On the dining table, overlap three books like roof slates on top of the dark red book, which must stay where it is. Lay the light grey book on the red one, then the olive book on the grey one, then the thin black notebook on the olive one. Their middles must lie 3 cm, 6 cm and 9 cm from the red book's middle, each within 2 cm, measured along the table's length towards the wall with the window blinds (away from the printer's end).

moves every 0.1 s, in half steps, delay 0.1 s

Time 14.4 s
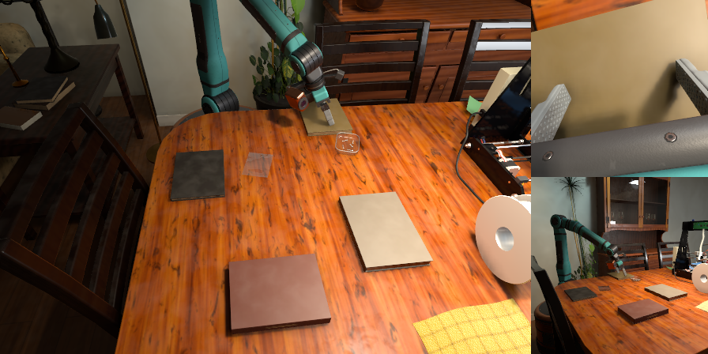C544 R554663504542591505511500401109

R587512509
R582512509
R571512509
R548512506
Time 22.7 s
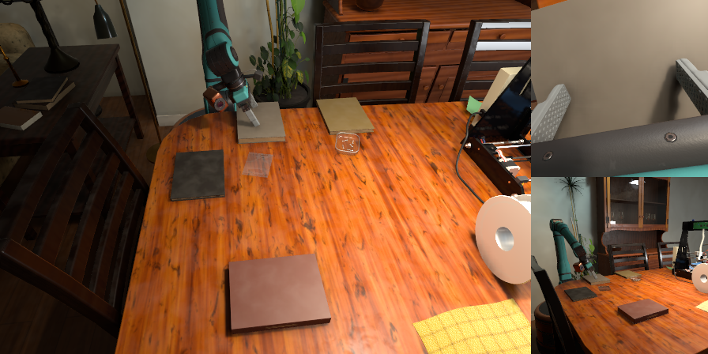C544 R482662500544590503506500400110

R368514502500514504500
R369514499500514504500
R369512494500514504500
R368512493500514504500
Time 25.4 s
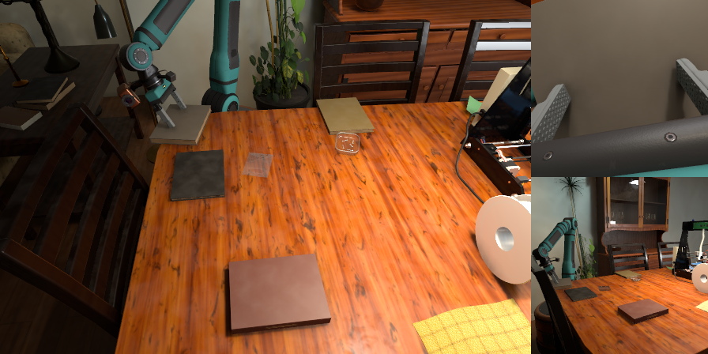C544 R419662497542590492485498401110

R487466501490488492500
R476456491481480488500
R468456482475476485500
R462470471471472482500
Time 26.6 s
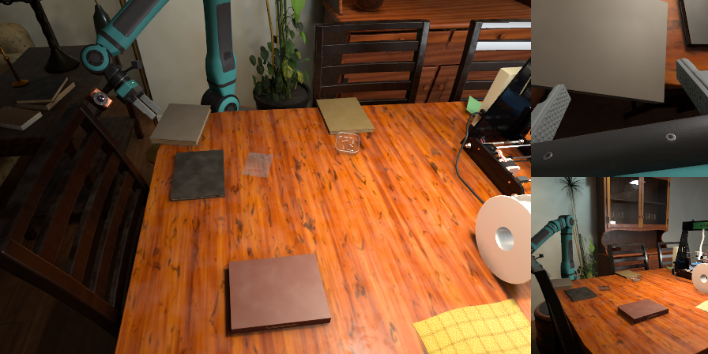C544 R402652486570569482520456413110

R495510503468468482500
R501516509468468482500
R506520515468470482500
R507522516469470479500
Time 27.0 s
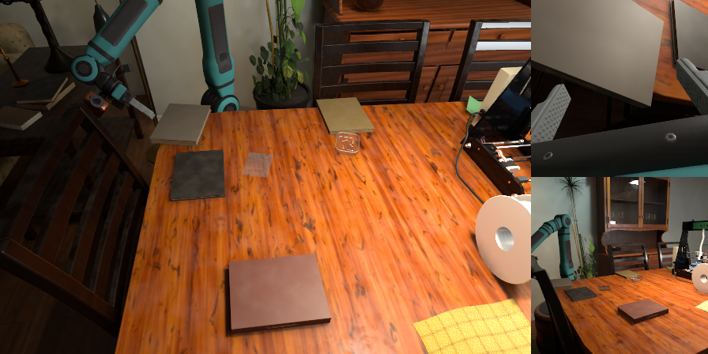C544 R401653486579559483529440425110

R509522518469470479500
R507522519469468479500
R509520518468470482500
R513518518468470482500
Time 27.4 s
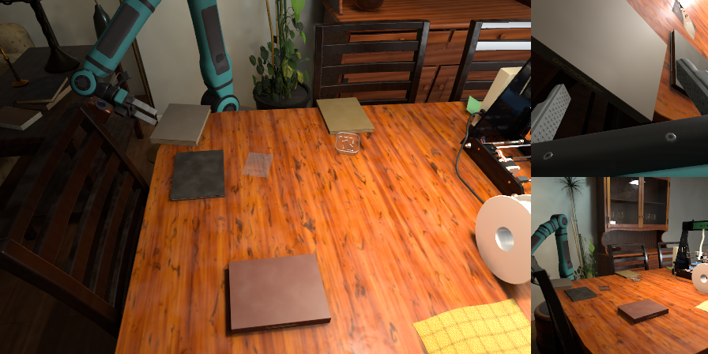C544 R402658488589545489533423446110

R518512519468470482500
R526506520469468479500
R530500519470468481500
R535496519470468481500
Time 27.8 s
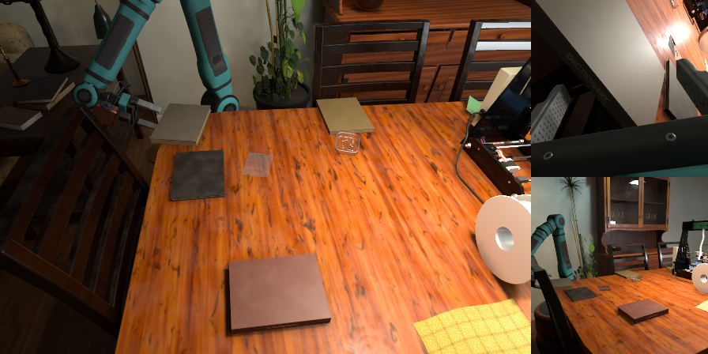C544 R405660491594535497532412464110

R537492520468470482500
R540490520467470480500
R537490520470472481500
R529492513480478486500
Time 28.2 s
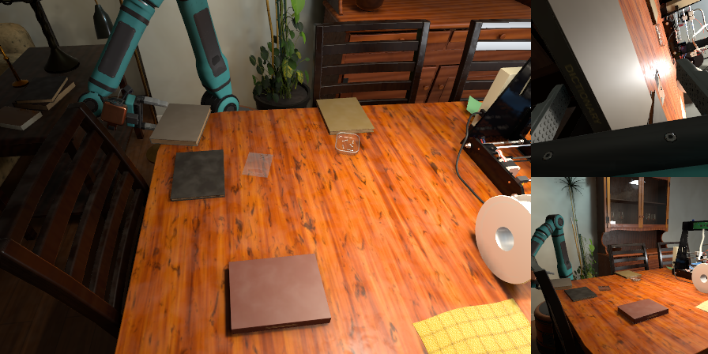C544 R411659494597524510525404489110

R514494508489488493500
hold
hold
hold
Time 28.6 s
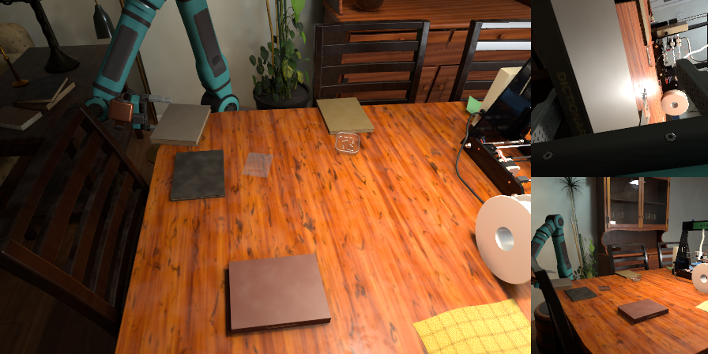C544 R414659496597520515521402498110

hold
hold
hold
R504496502
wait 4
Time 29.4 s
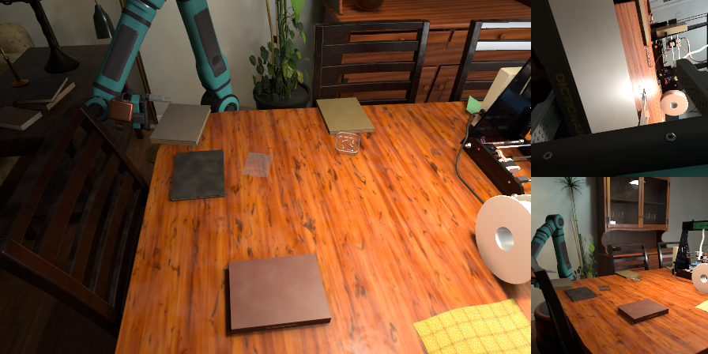C544 R414658496597520515521402498110

R501502502500500500460
R501504502500500500460
R501504502500500500460
R501500502500500500460
R502498503500500500460
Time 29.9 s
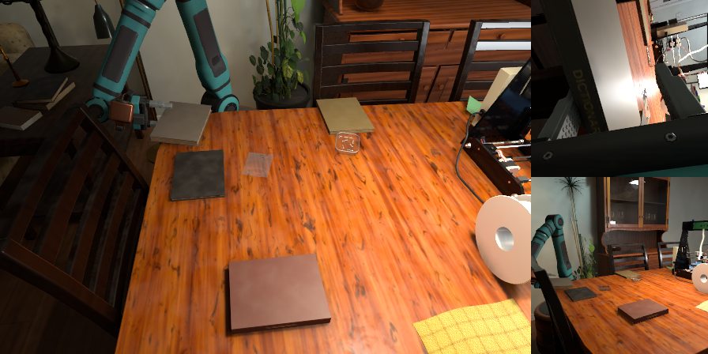C544 R414659496597520515521402498070

R501494502500500500460
R504478500500502500461
R507458496
R520432486500508500500
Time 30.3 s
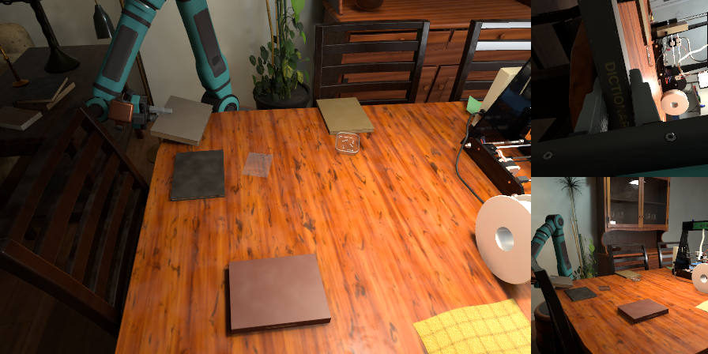C544 R414658495597520515521402497022

R533416473499516498500
R551416456499526498500
R567426444498532497500
R583450428501538497500
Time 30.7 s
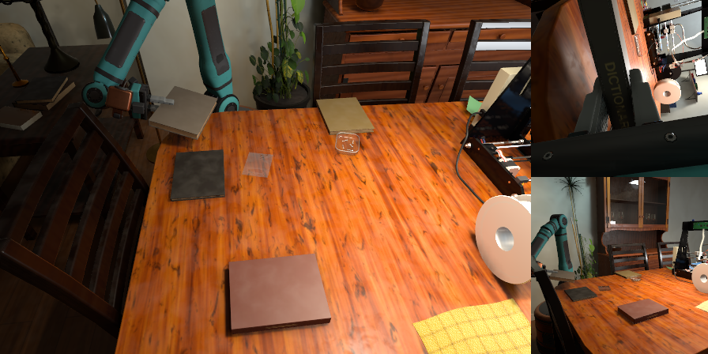C544 R420646490598521505521402495022

R594470416500542496500
R598484407499546498500
R597490400499546498500
R594492395499544498500
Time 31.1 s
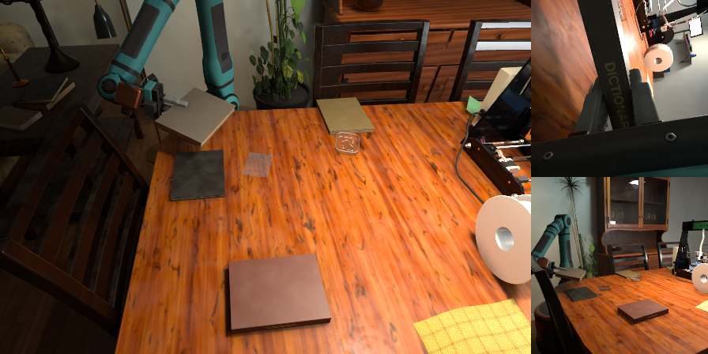C544 R435641476596521482520402490022

R588492389498542497500
R579494383498538497500
R571494376498536497500
R563494372499532498500
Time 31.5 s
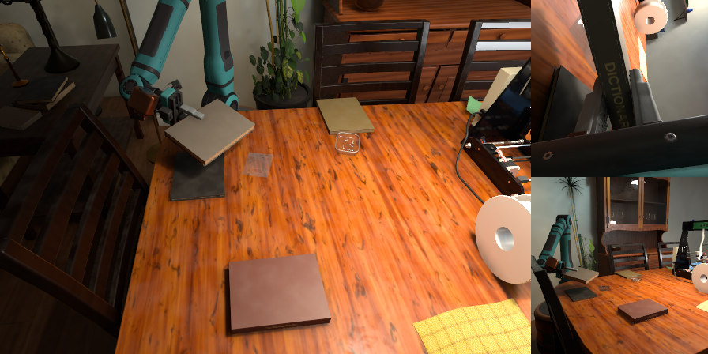C544 R450641457589521459516402486022

R558494367499532498500
R557494366499530498500
R556492364497530499500
R556492364497530499500
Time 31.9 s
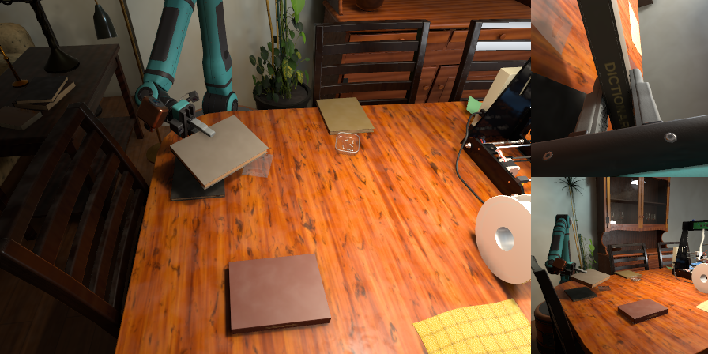C544 R460640435580521444514402483022

R557494366497530499500
R557494366498530497500
R557494366498530497500
R556494367499528498500
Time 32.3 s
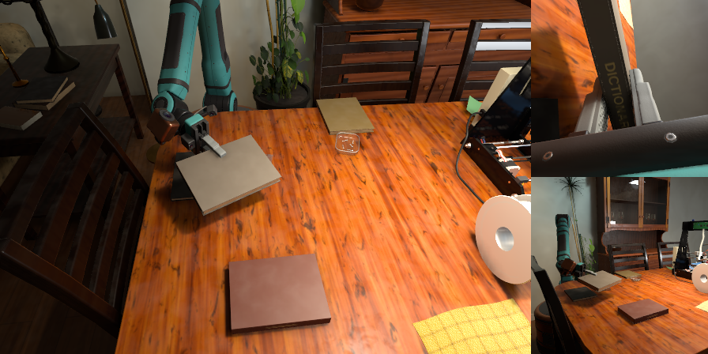C544 R470640412569521431510402481022

R556494367497528499500
R556492367497528499500
R557494366497530499500
R556494367497530499500
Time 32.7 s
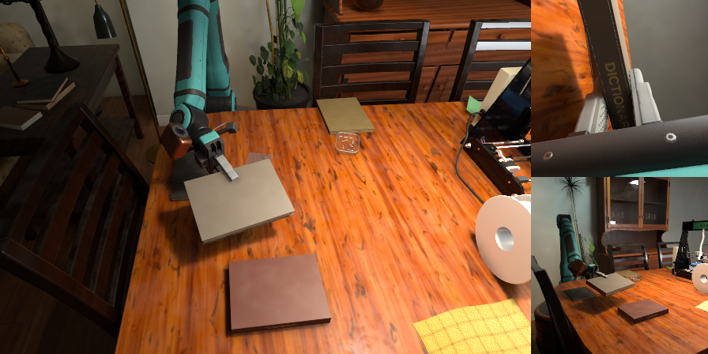C544 R479639389556521420507402479022

R557494368497528499500
R554498375497526499500
R549506387497524499500
R540522406497518499500
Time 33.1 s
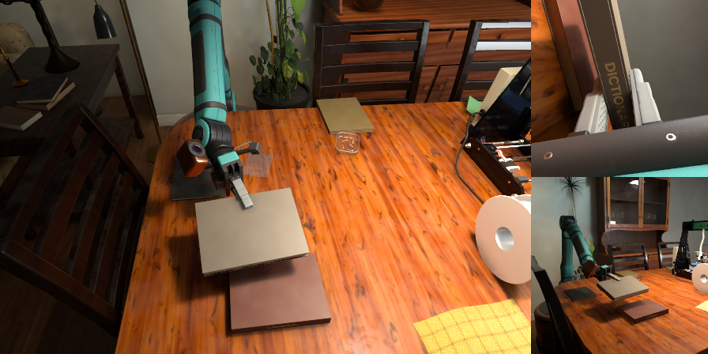C544 R488639367542521412503402478022

R531536428497512499500
R523550449497506499500
R515554466
R508550481
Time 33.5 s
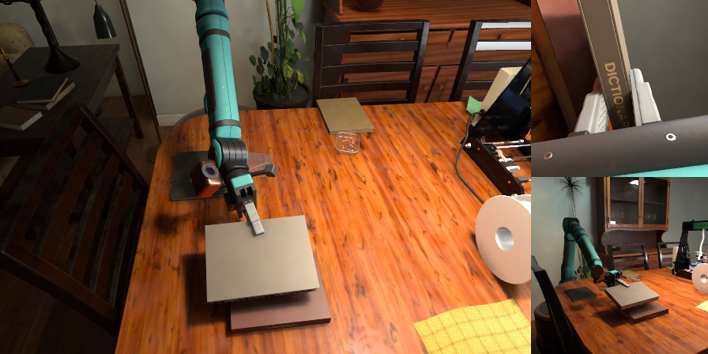C544 R493646355535521409502402478022

R504536491
R502518499
hold
hold
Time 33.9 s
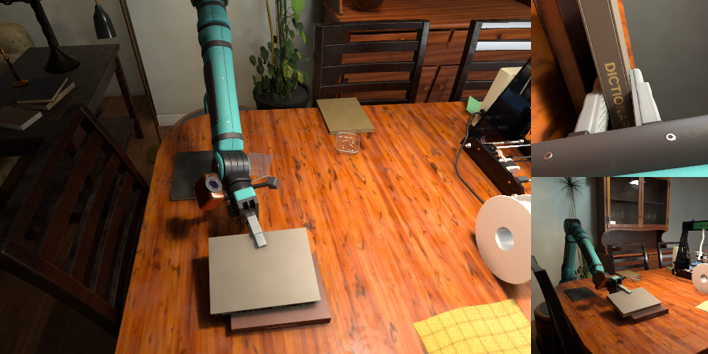C544 R494652353535521409502402478022

hold
R498496501496500500500
hold
hold
hold
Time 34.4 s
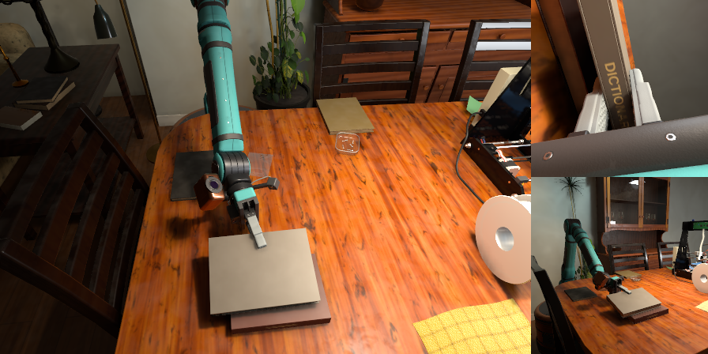C544 R494653353535520409502402479022

R501496502500500500540
R501496502500500500540
R501496502500500500540
R499498503499500498540
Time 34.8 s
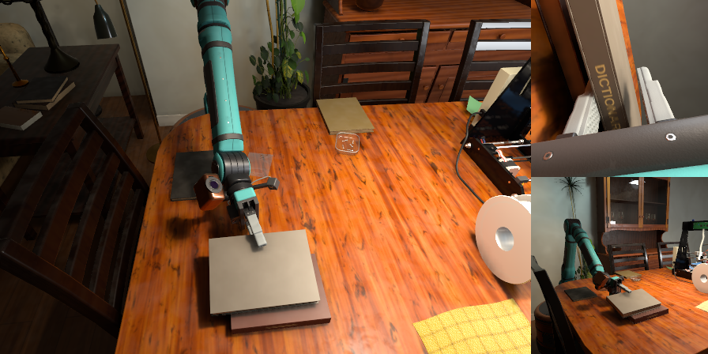C544 R494653353535521409502402479047

R499496503499500498532
hold
hold
hold
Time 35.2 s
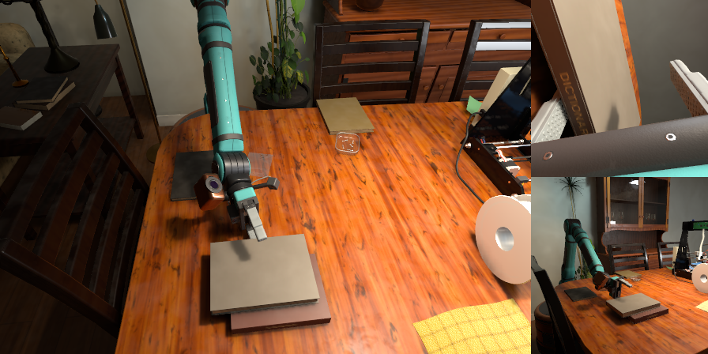C544 R494652353535520409502402479098

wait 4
R497498523
R494498560
R494482576
R499456561
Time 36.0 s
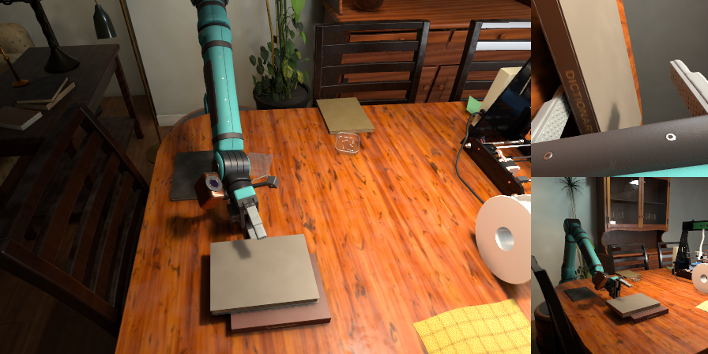C544 R494653356535520409502402479098

R503448521
R507462484
R505484462
R506496455
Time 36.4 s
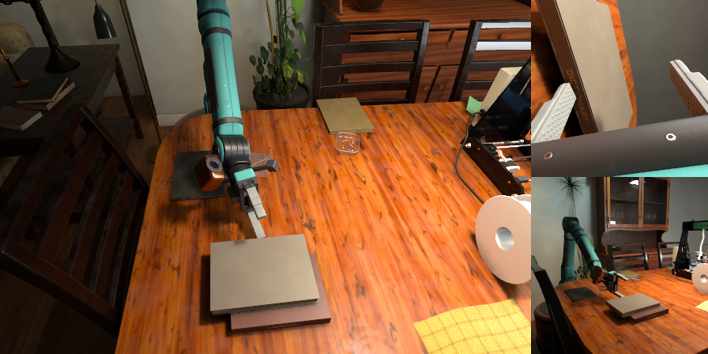C544 R494646362535520409501402479098

R505496457
R504496463
R501496471
hold
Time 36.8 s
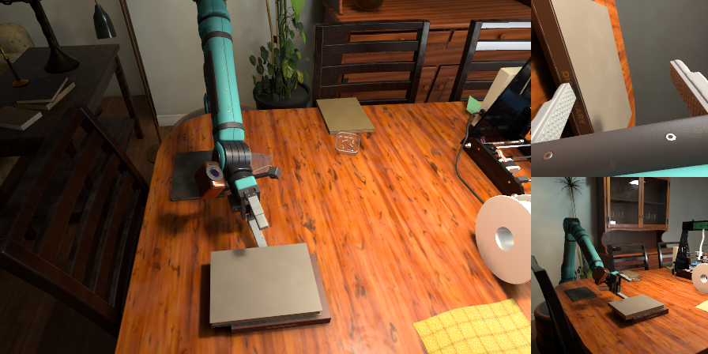C544 R495646354535520409502402479098

hold
hold
R500496500
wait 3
R497458523498500501512
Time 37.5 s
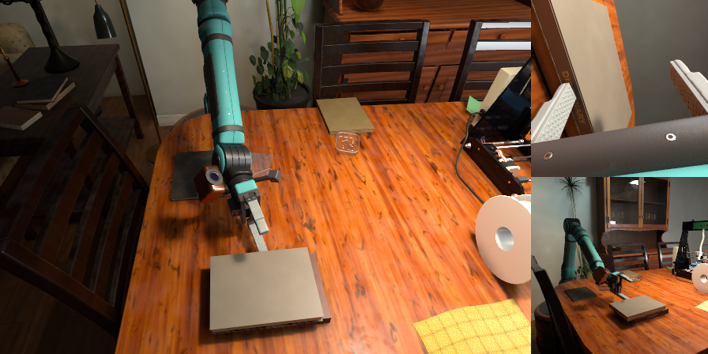C544 R495646353535520409502402479098

R500426547501500502500
R519426582510498501500
R542462605523498500500
R561500617532498499500
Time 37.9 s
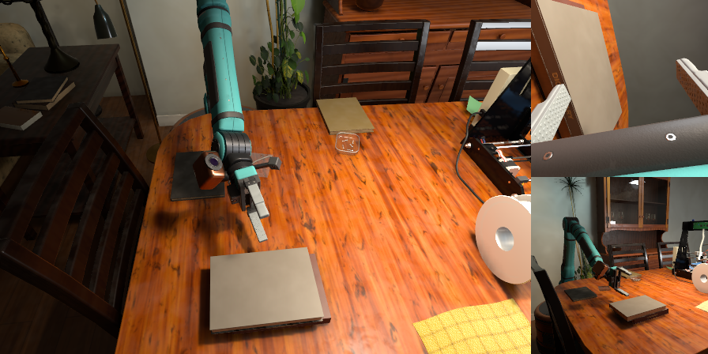C544 R497637361536523409502403477110

R566512622535498500500
R557510608531498500500
R546508589525496499500
R539508572522496498500
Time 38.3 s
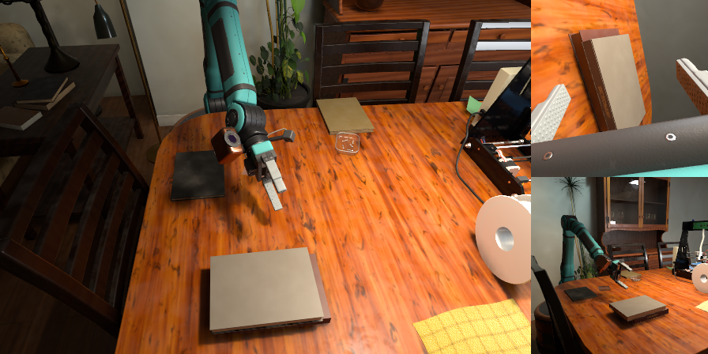C544 R506638378536537415502408461110

R536508565521496499500
R530506559517498501500
R527504554514498501500
R523504547512500500500
